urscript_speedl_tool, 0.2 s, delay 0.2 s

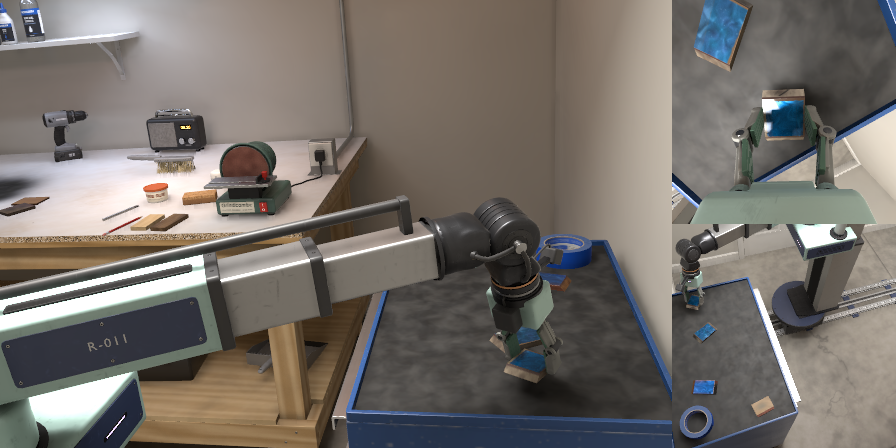R 239 537 913, 21 95 23, 73 0 -68, 52. Base. Camera 590, -3 32 95, 100 9 0

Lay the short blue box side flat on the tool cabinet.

speedl(in_tool([-0.001, -0.002, -0.004, 0.00, 0.00, 0.00]), a=5)
rq_move(143)
set_base([0.000, 0.000, 0.00])
